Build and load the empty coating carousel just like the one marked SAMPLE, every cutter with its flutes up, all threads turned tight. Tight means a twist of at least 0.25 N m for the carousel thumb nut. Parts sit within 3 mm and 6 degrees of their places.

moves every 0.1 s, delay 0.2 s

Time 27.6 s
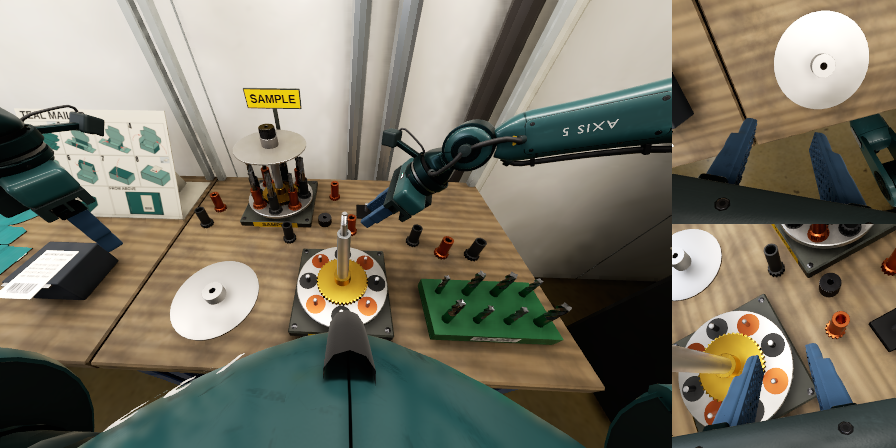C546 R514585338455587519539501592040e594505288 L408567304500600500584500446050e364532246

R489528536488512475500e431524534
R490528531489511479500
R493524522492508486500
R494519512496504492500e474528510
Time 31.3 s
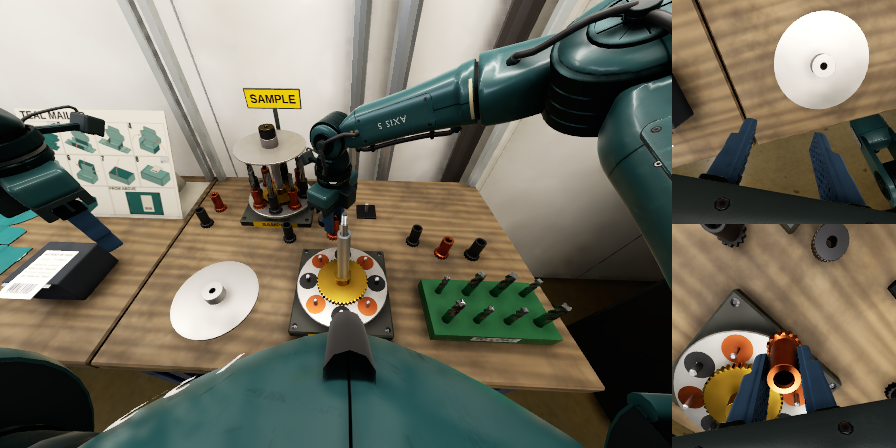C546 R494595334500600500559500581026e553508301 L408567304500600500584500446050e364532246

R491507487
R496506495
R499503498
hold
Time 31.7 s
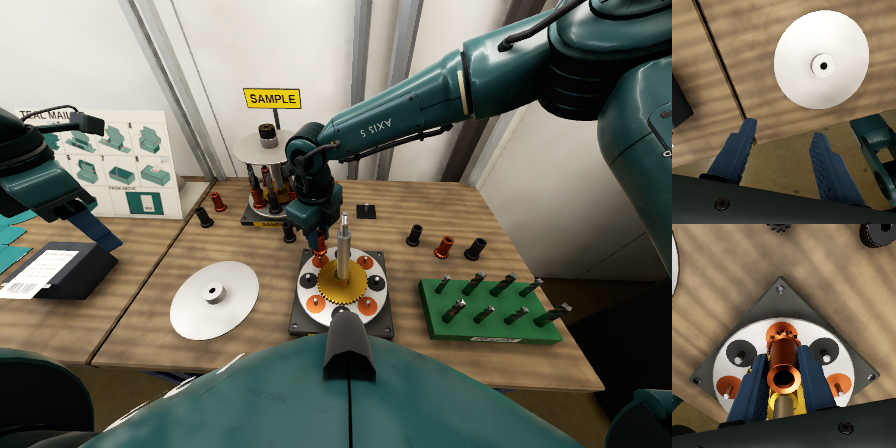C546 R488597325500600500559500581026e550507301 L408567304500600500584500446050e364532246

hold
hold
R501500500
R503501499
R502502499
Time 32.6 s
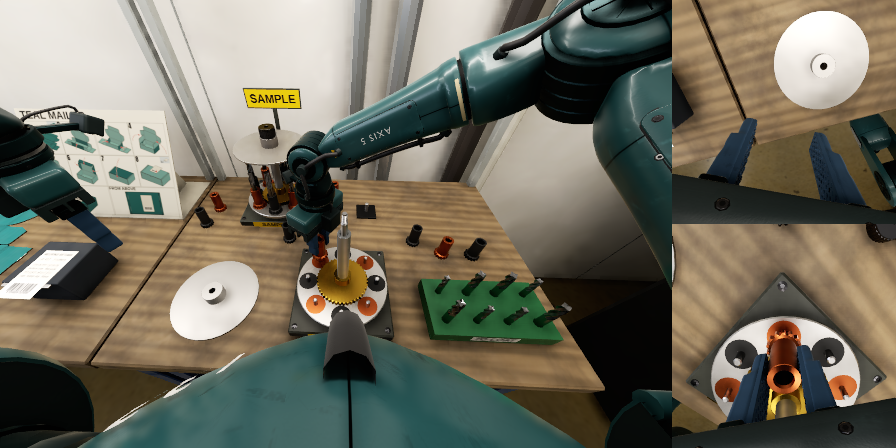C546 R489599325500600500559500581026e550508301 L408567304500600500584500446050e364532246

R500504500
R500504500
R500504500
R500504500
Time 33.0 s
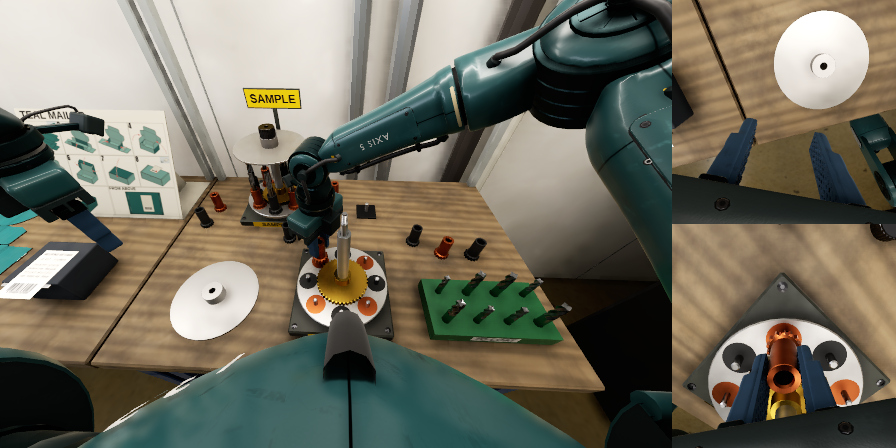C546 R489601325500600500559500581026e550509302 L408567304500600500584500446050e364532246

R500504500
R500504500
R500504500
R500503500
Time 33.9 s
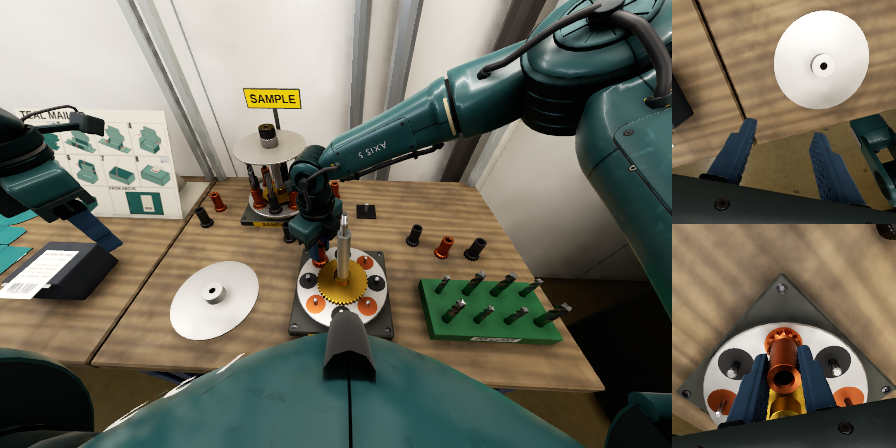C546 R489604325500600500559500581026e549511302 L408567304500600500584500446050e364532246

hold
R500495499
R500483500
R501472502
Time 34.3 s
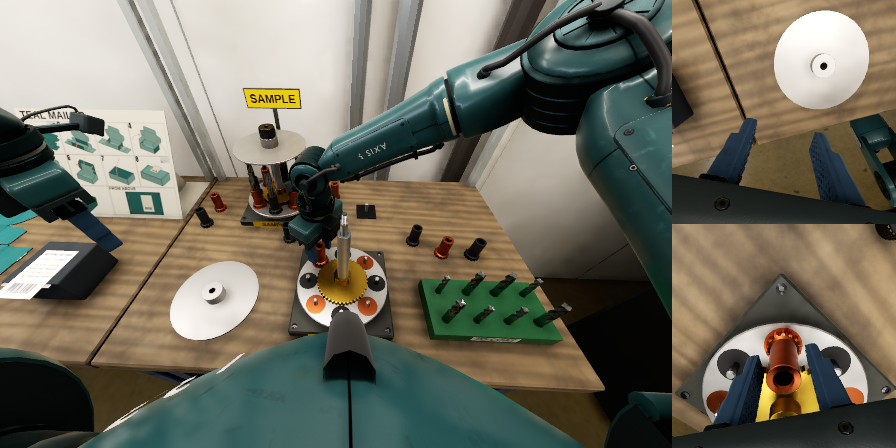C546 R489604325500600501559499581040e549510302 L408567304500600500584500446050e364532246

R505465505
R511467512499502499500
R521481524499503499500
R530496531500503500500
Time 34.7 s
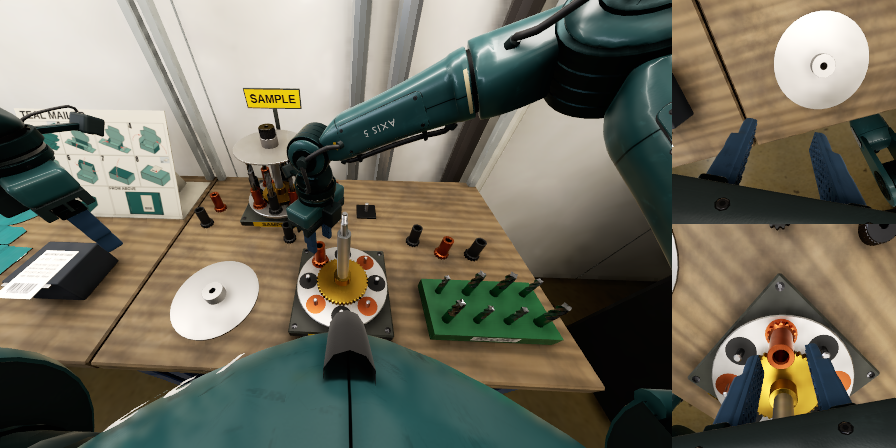C546 R490591327500600501559499580040e553504300 L408567304500600500584500446050e364532246

R537507529500504500500e522506502
R541511523500504500500e524505500
R544513517500504500500
R545513513500504500500
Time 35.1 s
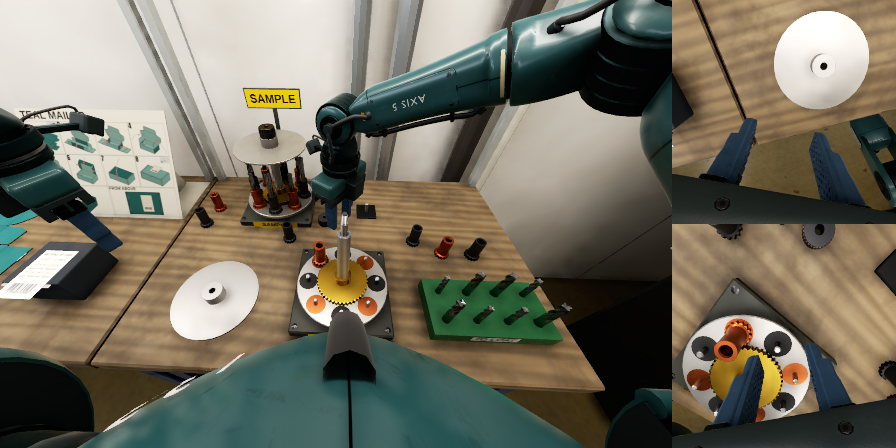C546 R504590339500600500564500577040e563507300 L408567304500600500584500446050e364532246

R546513510500504500500e535512497
R547513508500505500500e538515495
R547512507500505500500e538519494
R545512506500504500500e534516492
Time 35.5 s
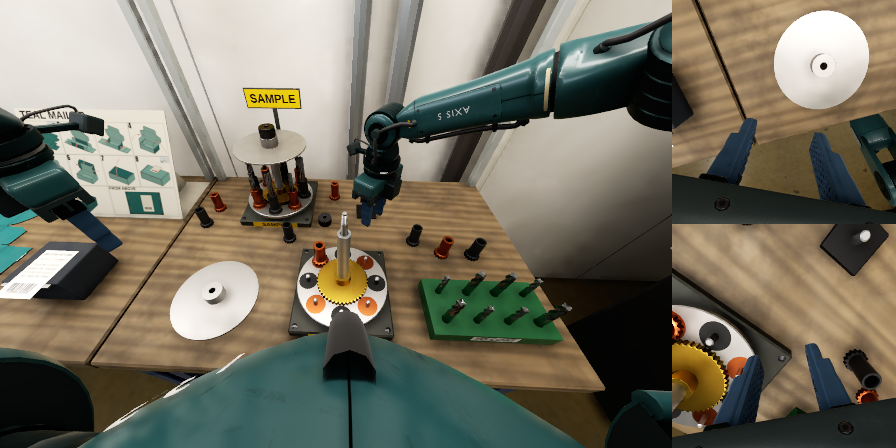C546 R525596344500600500569500572040e579512299 L408567304500600500584500446050e364532246

R543511506500503499500e528513491
R537509505500502499500e524513491
R527507503e519513493
R517505502500501500500
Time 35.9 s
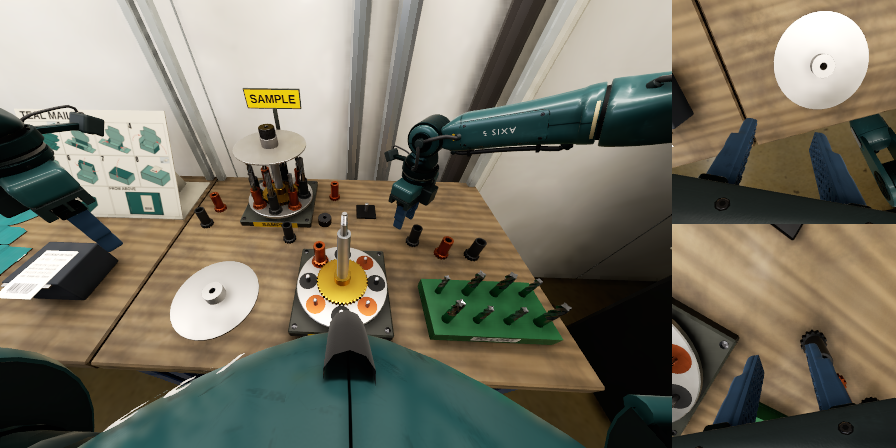C546 R545601347500600500573500568040e592518295 L408567304500600500584500446050e364532246

R508502501
hold
hold
hold
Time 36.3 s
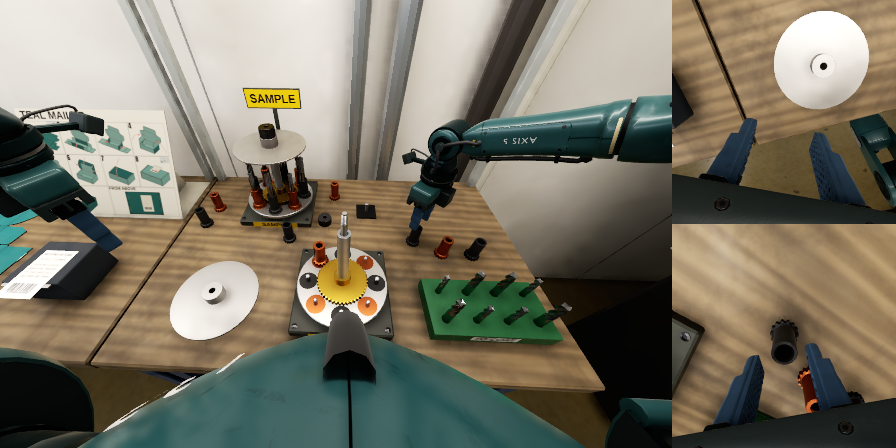C546 R551603347500600500574500568040e596520293 L408567304500600500584500446050e364532246

hold
R500510499
R501520499
R501521500
R501517500
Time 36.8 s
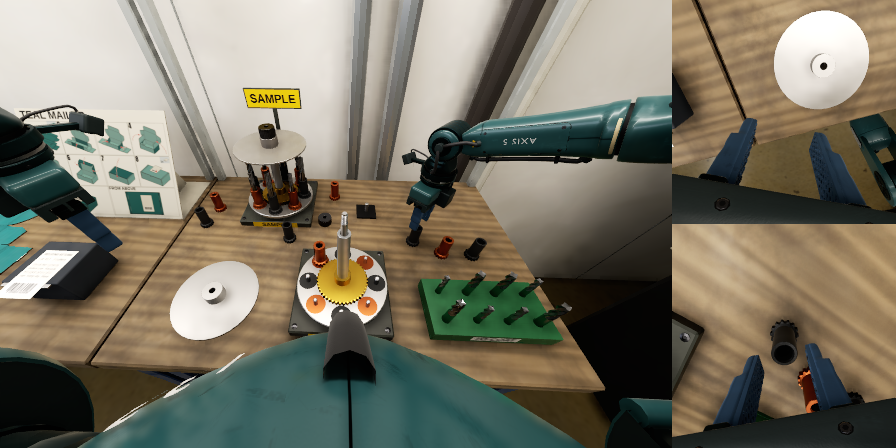C546 R551606347500600500574500568040e595523294 L408567304500600500584500446050e364532246

R500514500
R500511500
R500506500
hold
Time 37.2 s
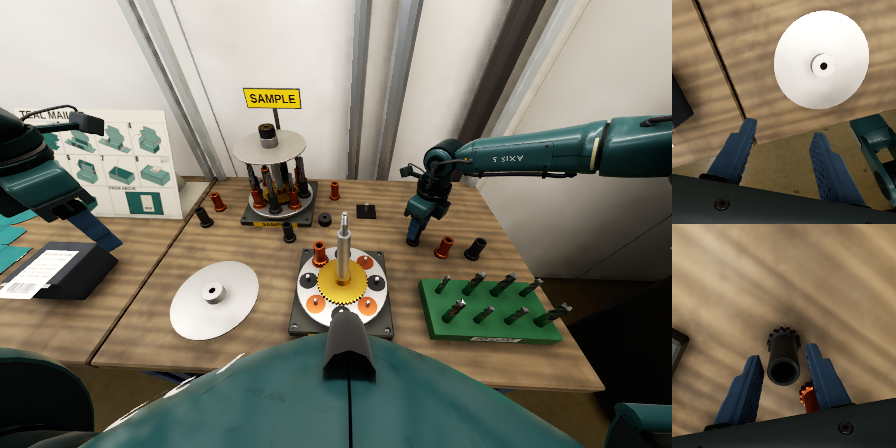C546 R552613347500600500574500568040e595526295 L408567304500600500584500446050e364532246

hold
hold
R500500500500500500460
hold
hold
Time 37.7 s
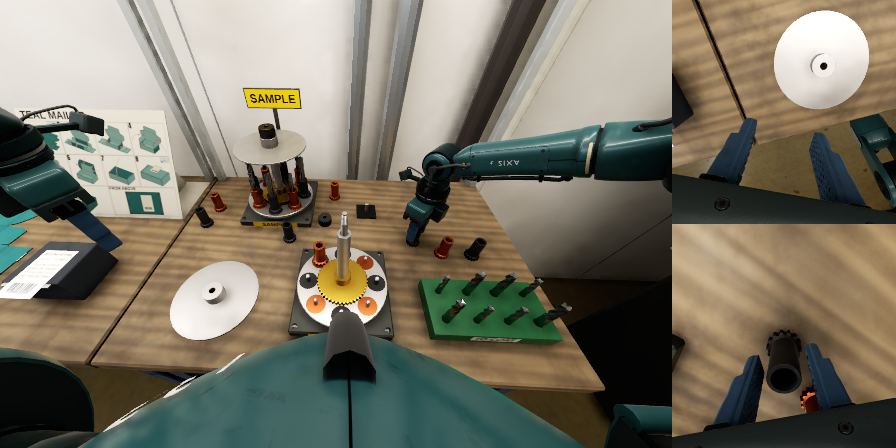C546 R552614347500600500574500568040e595526295 L408567304500600500584500446050e364532246

hold
R500500500
hold
R499494500500501500500
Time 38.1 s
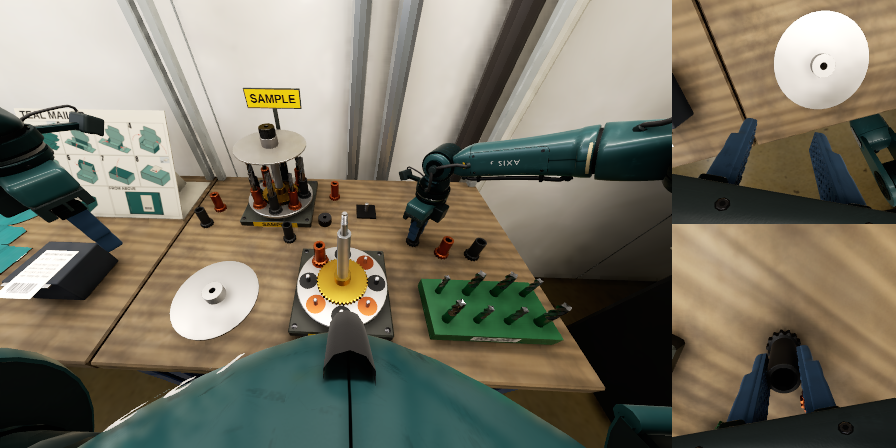C546 R552614347500600500574500568025e595526295 L408567304500600500584500446050e364532246

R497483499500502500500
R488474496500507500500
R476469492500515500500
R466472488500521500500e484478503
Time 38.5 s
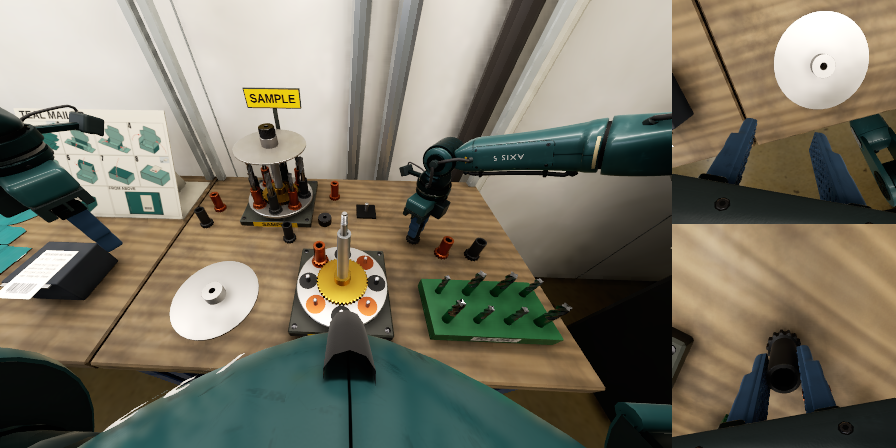C546 R549608346500600500577500563025e594523295 L408567304500600500584500446050e364532246

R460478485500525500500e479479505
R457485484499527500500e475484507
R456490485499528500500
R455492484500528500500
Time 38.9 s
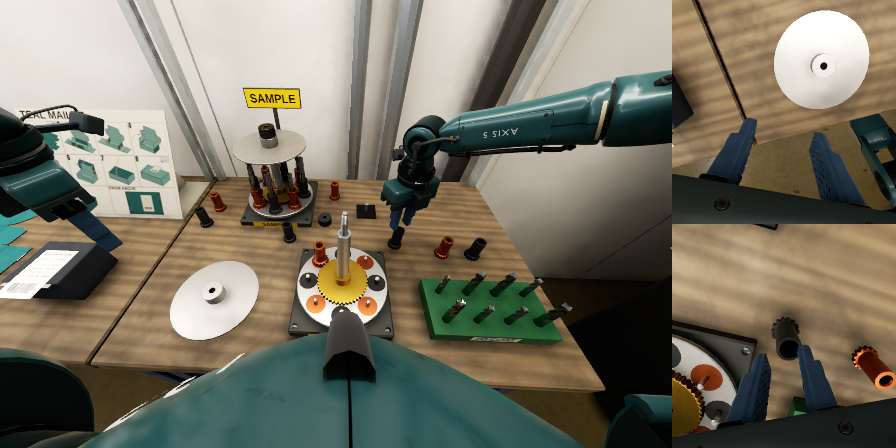C546 R532598340500600500595500531019e586514297 L408567304500600500584500446050e364532246

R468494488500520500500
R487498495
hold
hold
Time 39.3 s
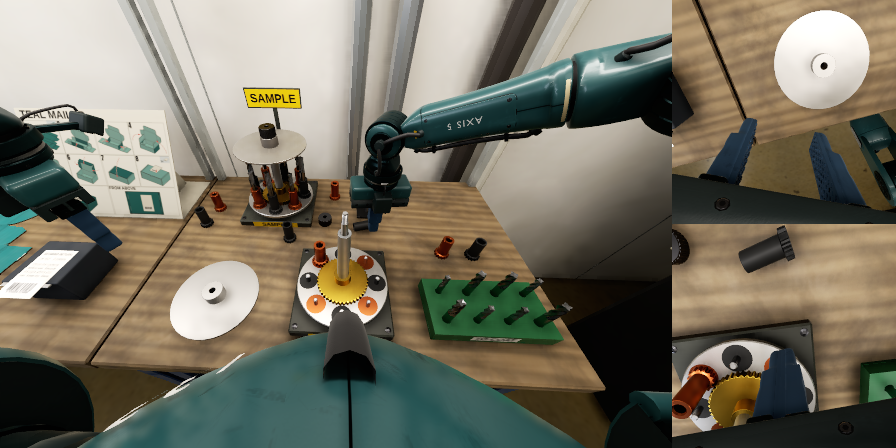C546 R519595335500600500600500503000e577510299 L408567304500600500584500446050e364532246

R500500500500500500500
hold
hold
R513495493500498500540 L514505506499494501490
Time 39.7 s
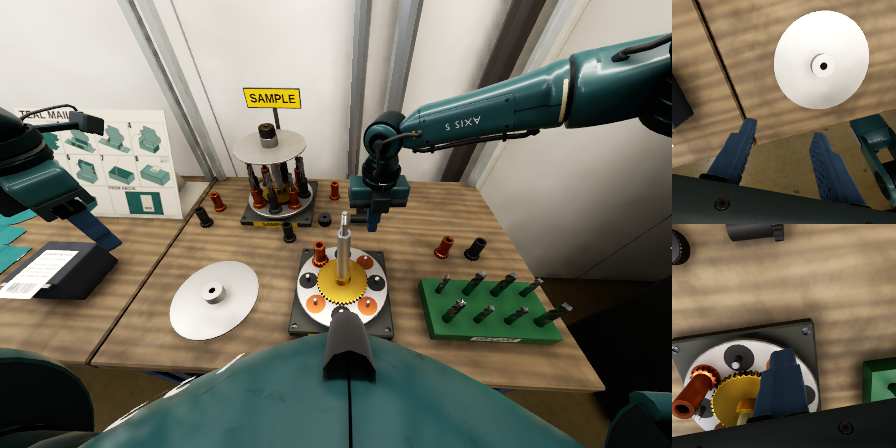C546 R518595335500600500600500503000e577510299 L408567304500600500584500446050e364532246

R527489486500496500540 L529511513498486501500
R537486482500495500540 L538514517497476501500e514471536
R541485479500494500540 L541516518496467501500e519470541
R542484478500493500533 L540516518495463500500
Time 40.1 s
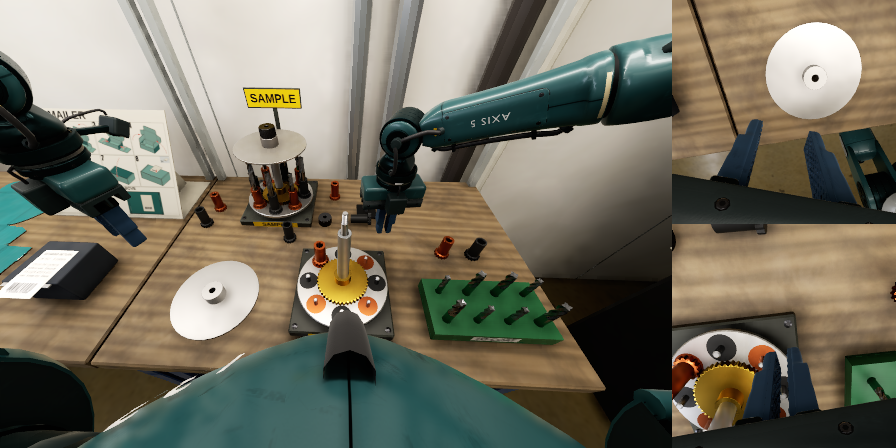C546 R528591330500600500600500508017e587507293 L418571308499600497594500465040e367523256

R542484478500492500500 L538514516495462500500
R542484478499491500500 L537513515494462499500
R542484478499491499500e540510464 L536513515495463498500
R543483478500492499500e539514461 L536513516495462497500
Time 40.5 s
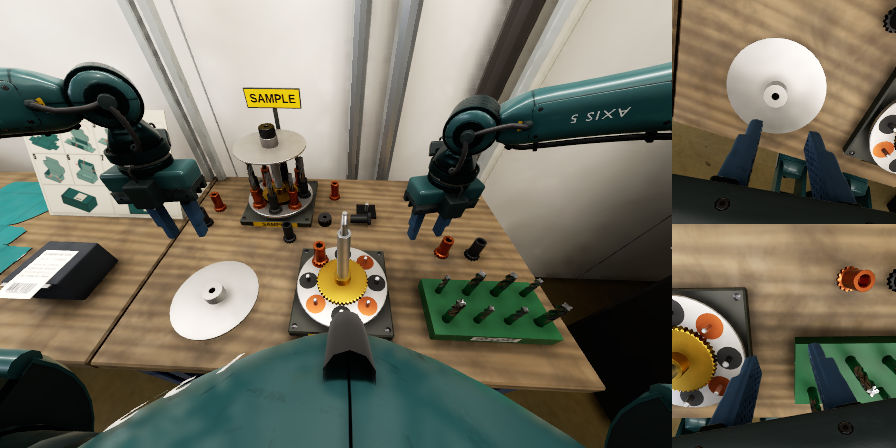C546 R547584320500600500598500520050e605506279 L435578316502599488598500522040e378513273

R543483479500492500500 L536513516496462497500
R543484479499491500500e531520459 L537513516496463497500
R543484478499491499500e528527459 L538513517496463496500
R543484478500492499500 L539514519497463495500
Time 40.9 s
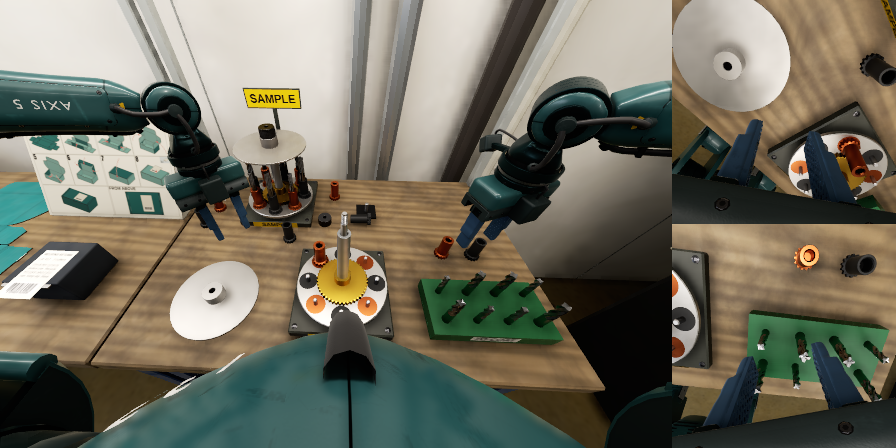C546 R566577310499600500594501533050e622514260 L452584323514598486570501572040e387511284

R543483478500493499500 L542515521498463494500
R539484480499494499500 L544516522499468495500e528498521
R535487482499495499500 L545517524500475496500e536498524
R528490487499496499500 L544518526500486498500
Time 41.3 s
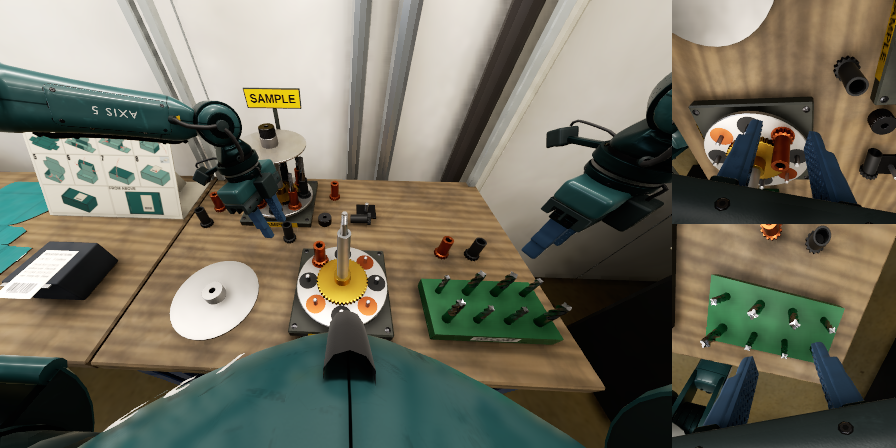C546 R584570301500600501590500543050e630526242 L470591332527596493523500597040e399510294

R519493491 L543518527500495499500
R509496496 L542518529
L540518531
R501500500500500500500 L537517533
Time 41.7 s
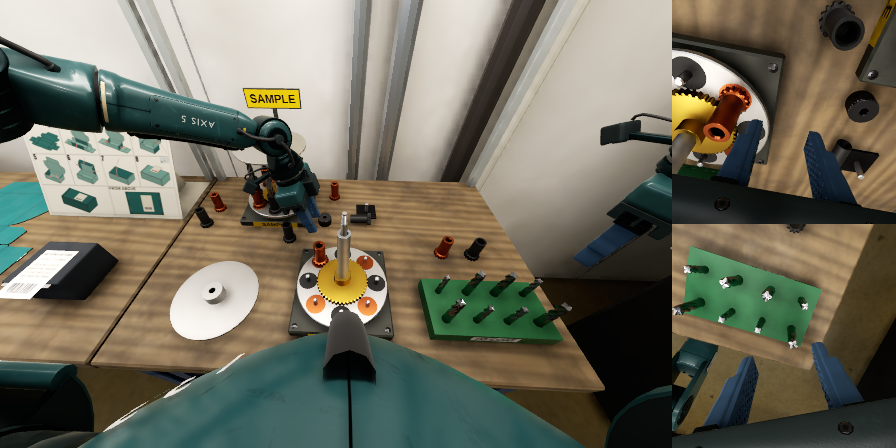C546 R593567296500600500589500546050e632532235 L490599343529596496510501600040e417516305

L536518535
L533517535
L527515534
L520511527
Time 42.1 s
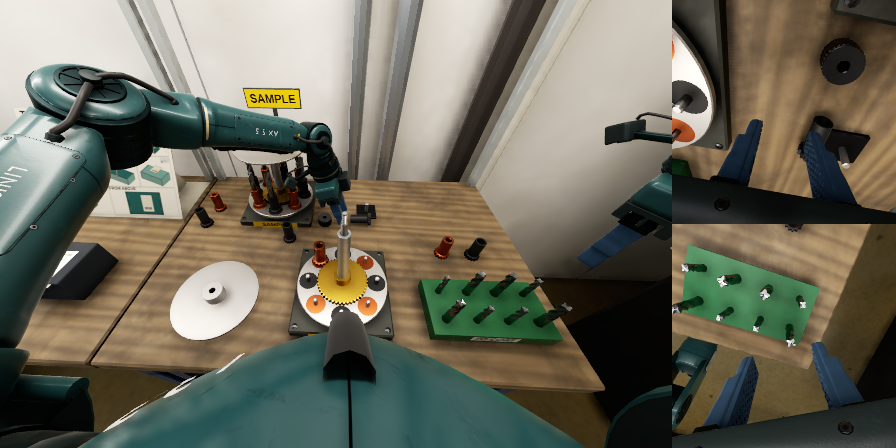C546 R593567296500600500589500546050e632532235 L506607358529596496510501599040e438528312

L512508518501500500500
L506504510
hold
L500500501500500500500
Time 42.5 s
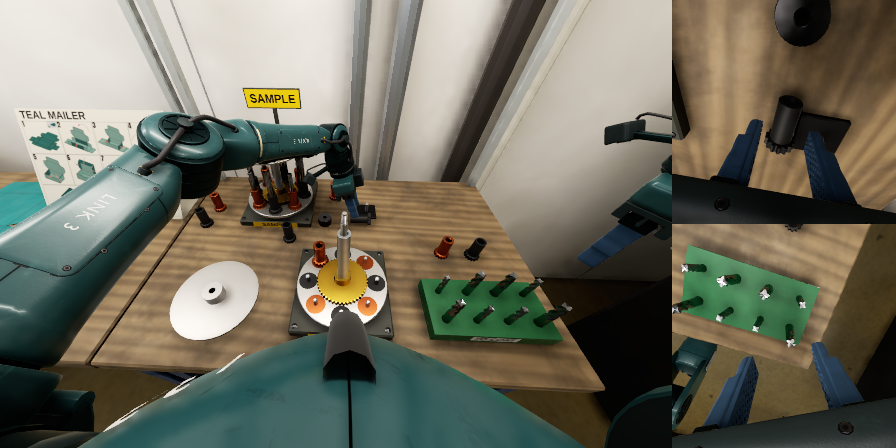C546 R593567296500600500589500546050e632532235 L512610366529596497510500599040e451537312

hold
hold
L498509500
L497518499
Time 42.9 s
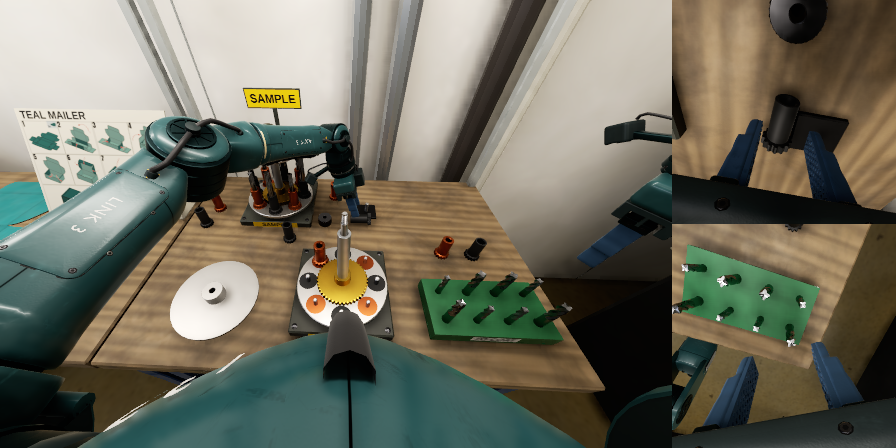C546 R593567296500600500589500546050e632532235 L512610367529596497510500599040e451538312

L498520499
L499516500
L500513500
L500510500
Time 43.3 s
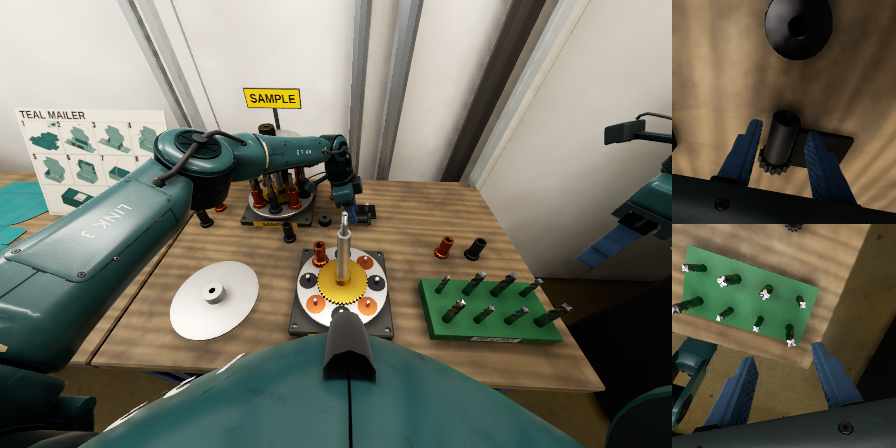C546 R593567296500600500589500546050e632532235 L512618366529596497510500599040e452542311

L500506500
hold
L500501500
hold
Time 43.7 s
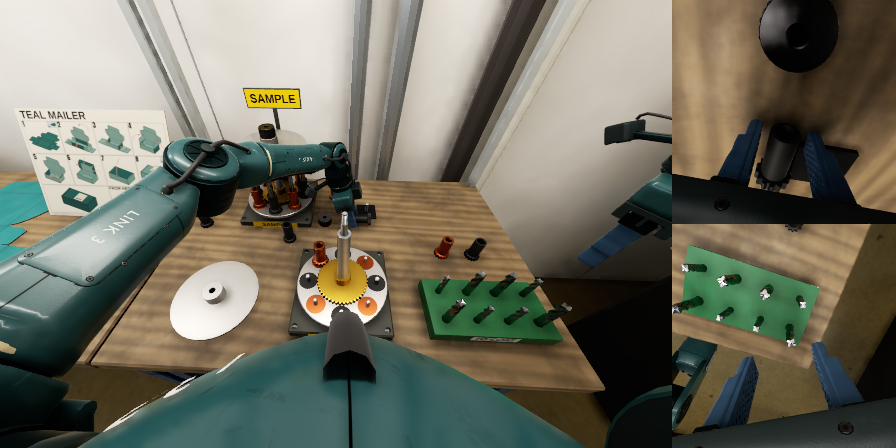C546 R593567296500600500589500546050e632532235 L512621366529596497510500599040e452544311

L500501500500500500460
hold
hold
hold
hold
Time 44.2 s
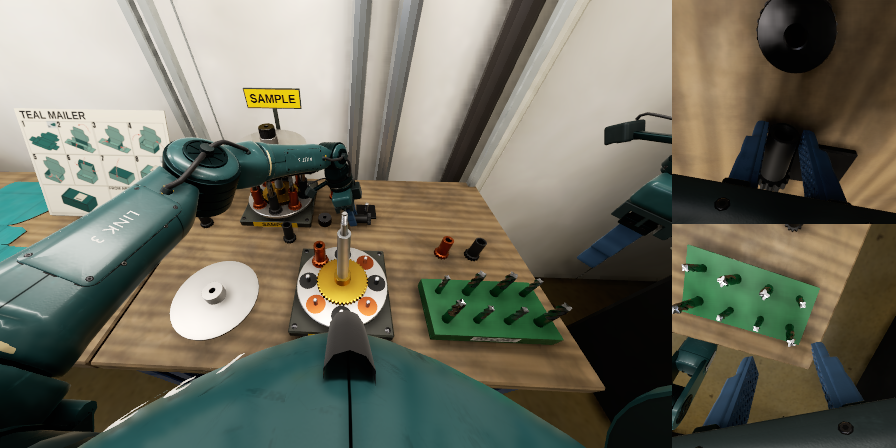C546 R593567296500600500589500546050e632532235 L511621367529596497510500599025e452544311

hold
L500499500
L500490500
L500477499
L496463494
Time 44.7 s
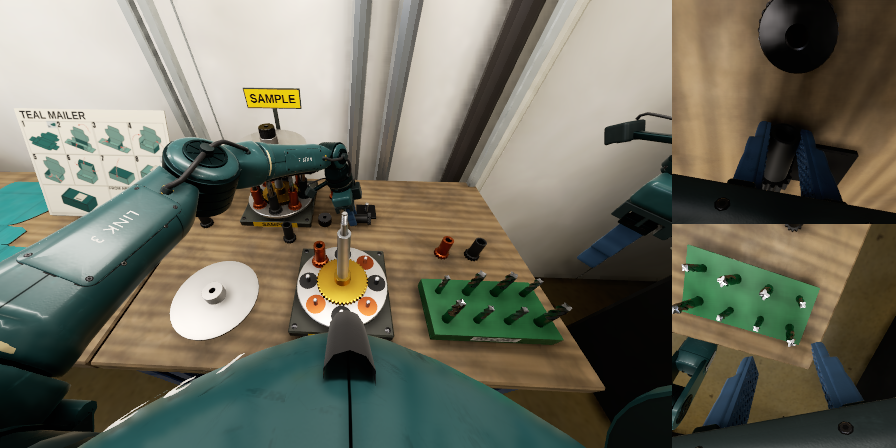C546 R593567296500600500589500546050e632532235 L511620366529596497510500599025e452543311

L492454488
L488451481
L486454475500503501500
L483460473501514506500
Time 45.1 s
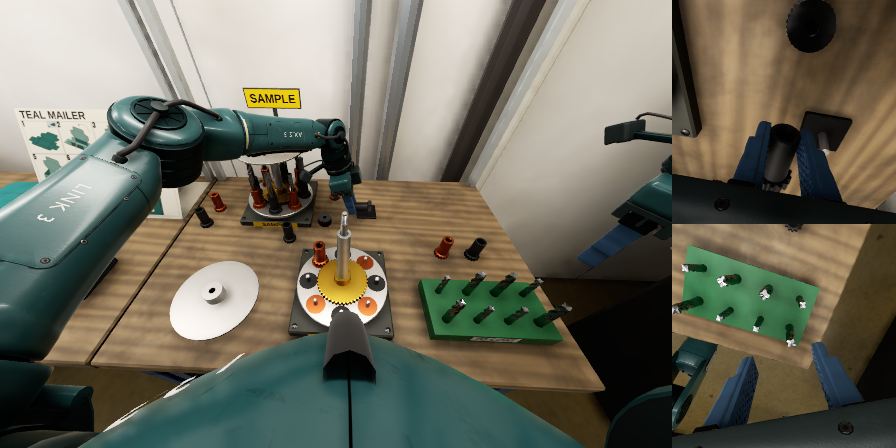C546 R593567296500600500589500546050e632532235 L508601361529596497510500599025e441528311

L481467473503525511500
L482474475505531515500
L483477478507534516500
L483479481510535515500
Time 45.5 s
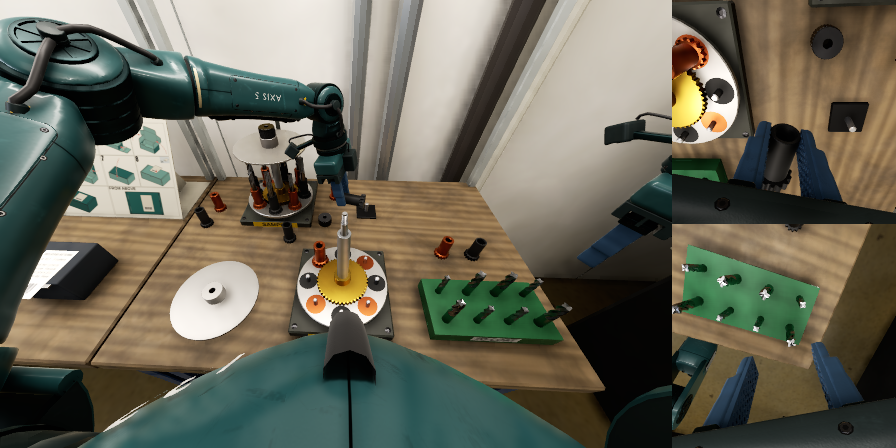C546 R593567296500600500589500546050e632532235 L500587350513599495541499591025e435513308

L484481482512535513500e496470486
L486482484513534512500
L487482485514534510500
L489482486515534508500
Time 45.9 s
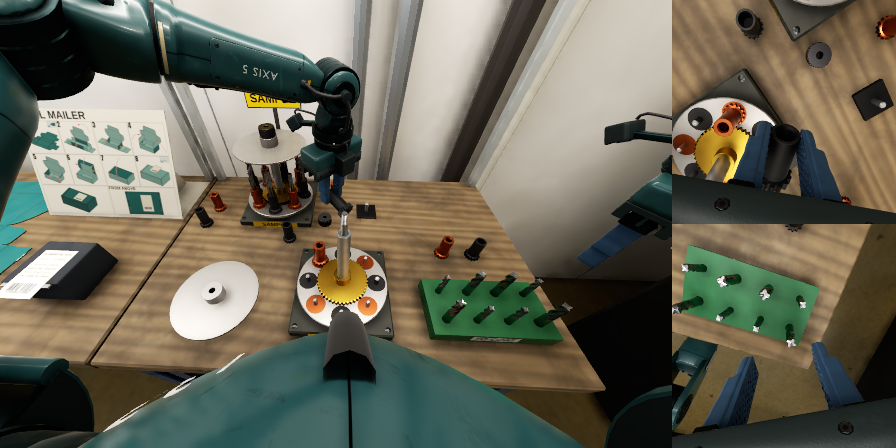C546 R593566296500600500589500546050e632532235 L493578342493599512582499557025e433501302

L490482487516534506500
L491483487517534503500
L492484486517534500500
L493485484517533498500
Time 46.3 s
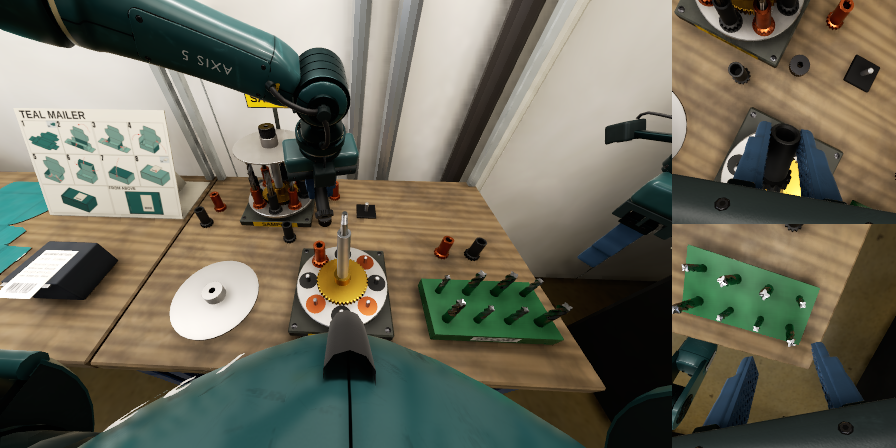C546 R593566296500600500589500546050e632532235 L489570336498592540600500507025e422492294

L493488483517533497500e454501477
L493493481516534495500e448512477
L494498479516534492500e442527478
L495505480514534490500e441544479
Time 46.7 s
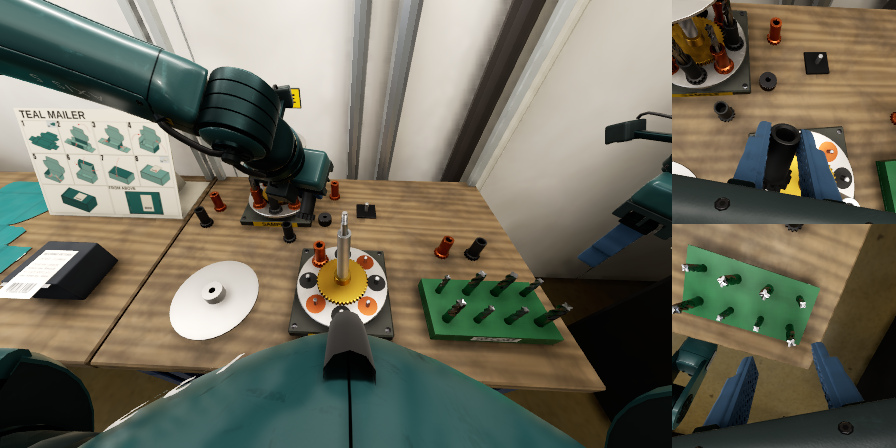C546 R593566296500600500589500546050e632532235 L485565328528578556589500455025e401493284

L496512481513534489500e445552476
L498517484511533487500e459545476
L500519486508531487500e479522483
L500514492506522490500e495501493
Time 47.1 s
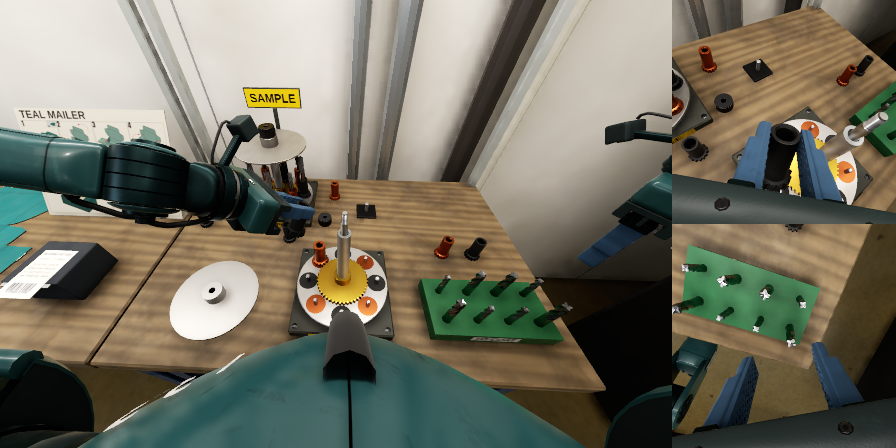C546 R593566296500600500589500546050e632532235 L484570319568559544555499416025e379513274

L500507497503511494500e503493500
R500500500 L501504499501506497500
L501502500502505497500
L500504499501506497500e499506502
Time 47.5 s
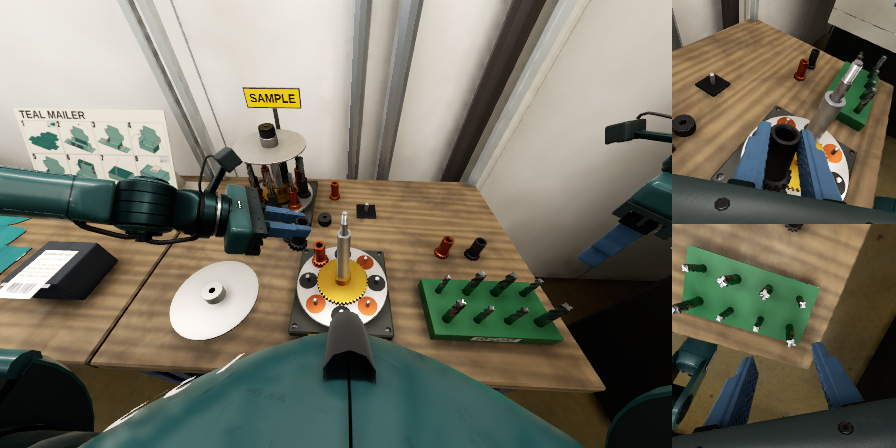C546 R593566296500600500589500546050e632532235 L484574316583548530534499406025e378512273

L500505497500506498500e498509502
L500505497500507498500e499508503
L500505498501506497500e500506503
L500505498502506497500
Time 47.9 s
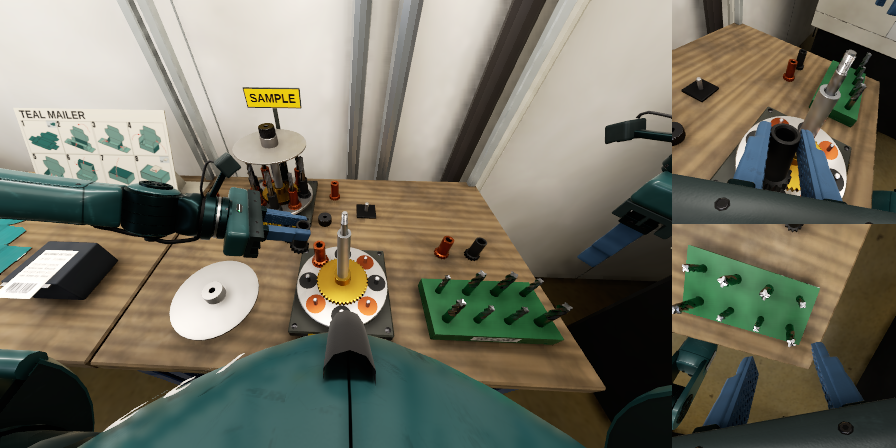C546 R593566296500600500589500546050e632532235 L484577315587544522525499403025e377515274

L500504498501506497500
L500504498501506497500
L500506497501508496500
L500516494501518491500
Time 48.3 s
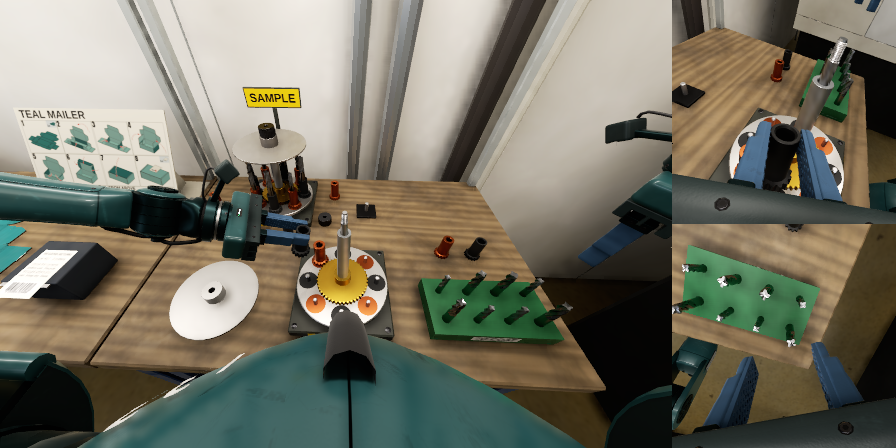C546 R593566296500600500589500546050e632532235 L484578314591540514516500401025e378517276

L500526492500527487500
L500529494500524488500
L500524495499516491500
L500513496499508496500
